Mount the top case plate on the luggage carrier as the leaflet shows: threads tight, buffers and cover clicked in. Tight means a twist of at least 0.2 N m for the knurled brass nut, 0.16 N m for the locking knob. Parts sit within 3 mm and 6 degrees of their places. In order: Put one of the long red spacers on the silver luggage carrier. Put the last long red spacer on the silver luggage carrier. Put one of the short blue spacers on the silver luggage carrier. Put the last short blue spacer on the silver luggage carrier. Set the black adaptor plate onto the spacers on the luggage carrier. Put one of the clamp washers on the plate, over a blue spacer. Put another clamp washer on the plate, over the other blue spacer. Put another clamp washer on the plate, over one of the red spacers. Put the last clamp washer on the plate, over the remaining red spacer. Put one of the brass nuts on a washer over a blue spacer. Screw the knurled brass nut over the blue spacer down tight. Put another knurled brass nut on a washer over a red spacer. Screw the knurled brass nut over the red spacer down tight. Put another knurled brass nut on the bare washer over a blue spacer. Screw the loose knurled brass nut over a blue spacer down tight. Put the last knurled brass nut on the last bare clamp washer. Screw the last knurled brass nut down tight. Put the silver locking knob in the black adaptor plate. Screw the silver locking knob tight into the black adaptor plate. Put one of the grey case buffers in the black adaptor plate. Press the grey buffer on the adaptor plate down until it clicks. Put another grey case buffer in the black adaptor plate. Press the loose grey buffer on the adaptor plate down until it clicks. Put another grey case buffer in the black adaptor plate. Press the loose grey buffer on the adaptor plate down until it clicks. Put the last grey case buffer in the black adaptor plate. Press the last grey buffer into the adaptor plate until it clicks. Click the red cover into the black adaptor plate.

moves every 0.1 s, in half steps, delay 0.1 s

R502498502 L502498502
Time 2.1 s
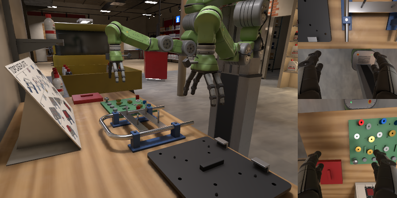C516 R456544514500600500543500410126t518426647i518574647m482574647r482426647e524497548 L549544415500600500457500590126t518574647i518426647m482426647r482574647e600509467

R502492502 L502494502
R502478502e498480500 L502480502e498482498
R502462502e498464498 L502462500e498464498
R502448502e496454498 L502448500e496454498
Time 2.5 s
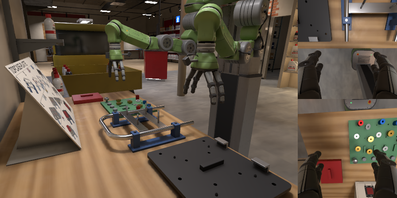C516 R456540514500600500543500410126t518426647i518574647m482574647r482426647e524493548 L549540415500600500457500590126t518574647i518426647m482426647r482574647e600505466

R502450502e496454498 L504448502e496456498
R502452502e498454498 L502452502e498458498
R502460500e498458500 L502460502e498458500
R502476500e498472500 L500476502e500472500
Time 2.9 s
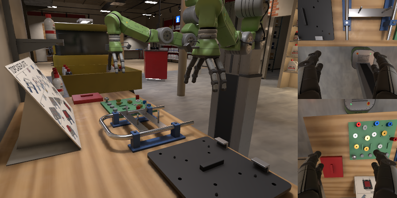C516 R456531514500600500543500410126t518426647i518574647m482574647r482426647e524486548 L549531415500600500457500590126t518574647i518426647m482426647r482574647e600498466

hold
hold
L502498500
hold
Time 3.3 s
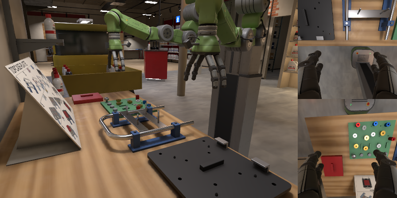C516 R456530514500600500543500410126t518426647i518574647m482574647r482426647e524483548 L549529415500600500457500590126t518574647i518426647m482426647r482574647e600494467

hold
B501503500
B504511501
B508522501
B512533502
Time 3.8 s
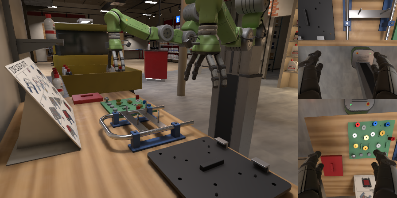C516 R456529513500600500543500410126t518426647i518574647m482574647r482426647e524483546 L550529414500600499457501590126t518574647i518426647m482426647r482574647e600494465

B515542502
B517550503
B519556503
R504498502 B521560503
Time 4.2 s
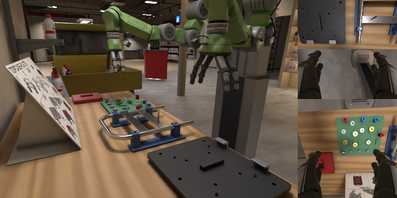C516 R458529490500600500544500410126t518426647i518574647m482574647r482426647e526483521 L553530392500600500456500590126t518574647i518426647m482426647r482574647e603494441

B522561503
B521560503
B520558503
B519553503
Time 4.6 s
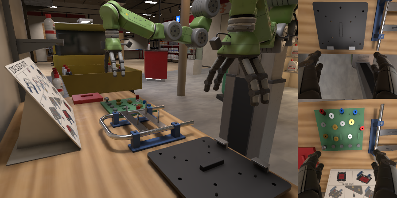C516 R462529466500600500545500411126t518426647i518574647m482574647r482426647e529483500 L557529368500600500455500589126t518574647i518426647m482426647r482574647e606494420

B516546503
B513537502
B510528501
B506517501
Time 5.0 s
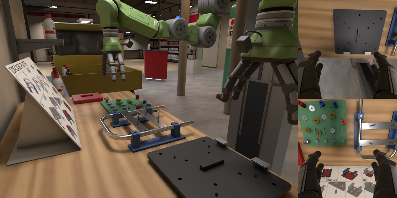C516 R465529442500600501546501411126t518426647i518574647m482574647r482426647e532483479 L560530345500600500455500589126t518574647i518426647m482426647r482574647e610494400

hold
hold
hold
hold
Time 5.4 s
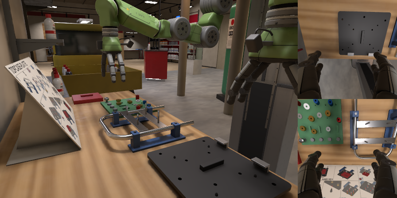C516 R465529439500600500546500411126t518426647i518574647m482574647r482426647e532483475 L561529342500600500454500589126t518574647i518426647m482426647r482574647e610494395

hold
hold
hold
hold
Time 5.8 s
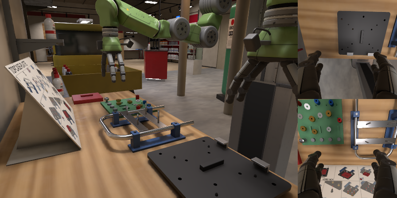C516 R465529439500600500546500411126t518426647i518574647m482574647r482426647e532483474 L561530342500600500454500589126t518574647i518426647m482426647r482574647e610494395

hold
hold
hold
hold
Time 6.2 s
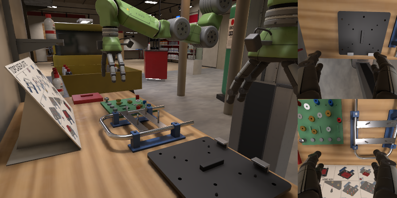C516 R465529439500600500546500411126t518426647i518574647m482574647r482426647e532483474 L561529342500600500454500589126t518574647i518426647m482426647r482574647e610494395

hold
hold
hold
hold
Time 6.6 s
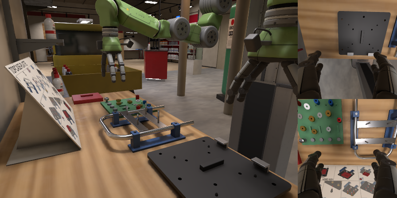C516 R465529439500600500546500411126t518426647i518574647m482574647r482426647e532483474 L561529342500600500454500589126t518574647i518426647m482426647r482574647e610494395

hold
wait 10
R505506507t500501500i500499500m500499500r500501500 L495510506500522500500t500499500i500501500m500501500r500499500
R511512511500502500500t500507500i500494500m500494500r500506500 L489520509500546500500t500493500i500507500m500507500r500493500
R513516513t500512500i500488500m500488500r500512500 L487524511500558500500t500488500i500512500m500512500r500488500
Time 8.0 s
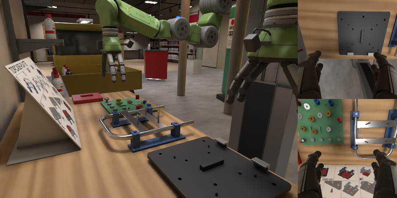C516 R465530439500600500546500411126t518426647i518573647m482573647r482427647e532483474 L561530342500600500459500591126t518574647i518426647m482426647r482574647e610495395

R513516513500502500500t500511500i500489500m500489500r500511500 L487524511500562500500t500489500i500511500m500511500r500489500
R513518513500504500500t500509499i500489499m500489499r500511499 L487526511500566500500t500491500i500511500m500511500r500489500
R515518516t500506500i500489500m500489500r500511500 L487526511500570500500t500494500i500511500m500511500r500489500e494522501
R516524518500504500500t500505500i500489500m500489500r500511500 L487526509500572500500t500495500i500511500m500511500r500489500e500512504
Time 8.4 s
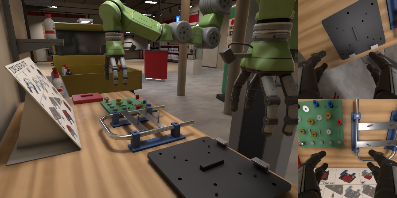C516 R468534442500600500543500410101t518441647i518558647m482558647r482442647e536488477 L557536344501600500510500600102t518559647i518441647m482441647r482559647e608502395

R518526520500504500500t500505500i500488500m500488500r500512500e507512507 L487524511500572502500t500495500i500511500m500511500r500489500e498510504
R520528520500504500500t500507500i500489497m500489497r500511497e517518514 L487524511500572502500t500493500i500511497m500511497r500489497e498508504
R520528522500504500500t500508500i500489492m500489492r500511492 L487524511500572500500t500492500i500511493m500511493r500489493e498508504
R520530522500506500500t500509500i500487486m500487486r500513486e509514507 L487524511500572500500t500492499i500512487m500512487r500488487e498506504
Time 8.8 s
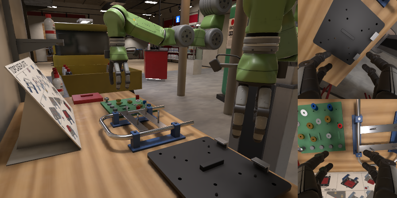C516 R471539445500600500541500409083t518447647i518546646m482546646r482454646e539491479 L554541346500600500553500585084t518553647i518454646m482454646r482546646e608503396

R518528522500506500500t500509497i500488487m500488487r500512487e507500507 L487524509500572500500t500492497i500512487m500512487r500488487e496510502
R520528522500506500500t500509493i500489491m500489491r500511491 L487524509500570502500t500491494i500511491m500511491r500489491
R522530522t500509490i500490497m500490497r500510497 L487526511500570502500t500491491i500511496m500511496r500489496
R520528520500504500500t500511487i500494499m500494499r500506499 L487526511500572500500t500489487i500509499m500509499r500491499
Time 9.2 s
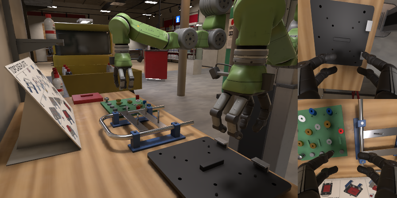C516 R475545450500600500538500407055t518459644i518530632m482530632r482470632e544493482 L551547348500600500588500547057t518542644i518469632m482469632r482531632e608505396

R518528520500504500500t500511491i500495500m500495500r500505500 L487524509500572500500t500489489i500506499m500506499r500494499
R518528520500506500500t500508495 L487526509500572500500t500491494i500505500m500505500r500495500
R520528520500506500500t500506498 L487524511500572502500t500494498
R520528520500504500500t500505499 L487524511500572502500t500495500i500502500m500502500r500498500
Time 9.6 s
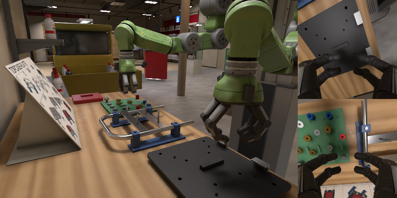C516 R479552454500600500534500406034t518473631i518523631m482523631r482477631e550499486 L548553350500600500600500490033t518527631i518479631m482479631r482521631e606511396

R518526520500504500500t500505499 L487524511500572500500t500495500
R516524518500504500500t500503500 L487526509498570500500i500502499m500502499r500498499
R515522516 L487526509498570500500t500496498i500506497m500506497r500494497
R513518513500502500500 L487524511500566500500t500499500i500501500m500501500r500499500
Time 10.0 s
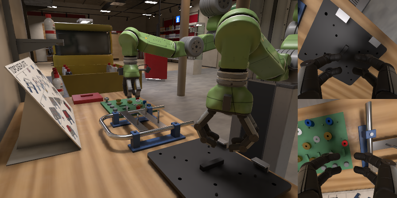C516 R482557457500600500531500405029t518478630i518522631m482522631r482478631e553501488 L545558351500600500585500448026t518522631i518480631m482480631r482520631e605515396

R511514513 L487524511500560500500t500498501i500498501m500498501r500502501
R511514511500502500500 L489524509500550502500t500499501
R511512511 L489522509500540502500
R507508507 L493512507500524500500i500499500r500501500
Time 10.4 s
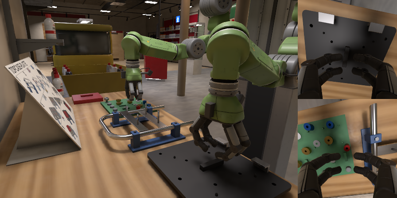C516 R484561460500600500530500405028t518478631i518522631m482522631r482478631e555504490 L542563353500600500555500416023t518520631i518481631m482481631r482519631e604519397

L498504504
L502500500
Re496520498 Le500510500
hold
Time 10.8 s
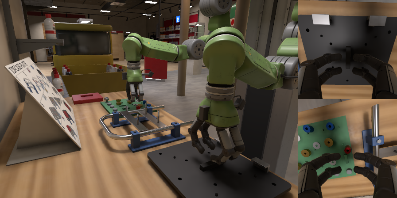C516 R485562460500600500530500405028t518478631i518522631m482522631r482478631e556504490 L541565354500600500546500411024t518520631i518480631m482480631r482520631e603519397

hold
hold
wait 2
R502498502
L502496502
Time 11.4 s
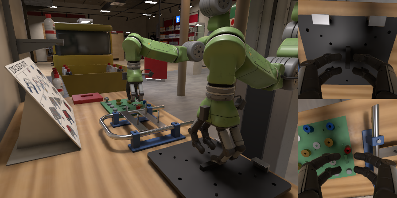C516 R485562460500600500530500405028t518478631i518522631m482522631r482478631e556507490 L541565354500600500546500411024t518520631i518480631m482480631r482520631e603520397

R504498502
hold
hold
hold
R500516500
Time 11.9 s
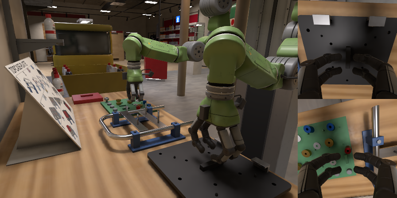C516 R485562461500600500530500405028t518478631i518522631m482522631r482478631e556507490 L541565354500600500546500411024t518520631i518480631m482480631r482520631e603520397

R500534498
R500540498 L502500500
R502538498
R502530500
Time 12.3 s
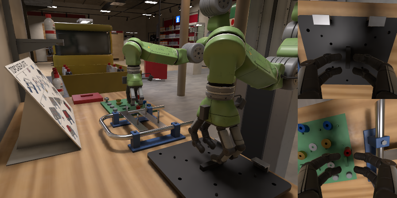C516 R485568460501600500530500405028t518478631i518522631m482522631r482478631e556509490 L541565354500600500546500411024t518520631i518480631m482480631r482520631e603520397

R502522500
R502512502
hold
hold
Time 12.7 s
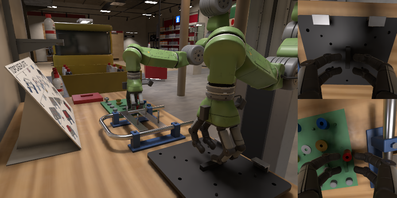C516 R485573460500600500530500405028t518478631i518522631m482522631r482478631e556511490 L541565354500600500546500411024t518520631i518480631m482480631r482520631e603520397

hold
Rt500505500i500494500m500494500r500506500
Rt500510500i500489500m500489500r500511500
Rt500501500i500497499m500497499r500503499
Rt500503498i500494497m500494497r500506497
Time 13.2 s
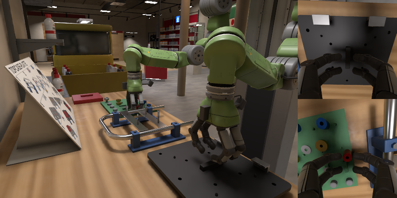C516 R485573460500600500530500405019t518483631i518518631m482518631r482482631e556511490 L541565354500600500546500411024t518520631i518480631m482480631r482520631e603520397

Rt500505496i500491494m500492494r500508494
Rt500508496i500488494m500489494r500511494
R502486500t500507497
R502464496t500508497i500488495m500495499r500505499
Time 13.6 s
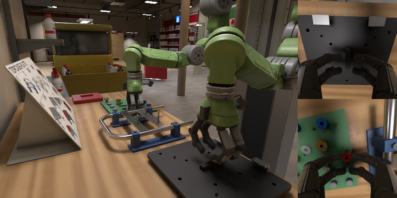C516 R485573460500600500530500405014t518484629i518514629m482509626r482491626e556511490 L541565354500600500546500411024t518520631i518480631m482480631r482520631e603520397

R507438487m500496500r500504500
R513418475t500509496
R520414456i500487494
R529422434
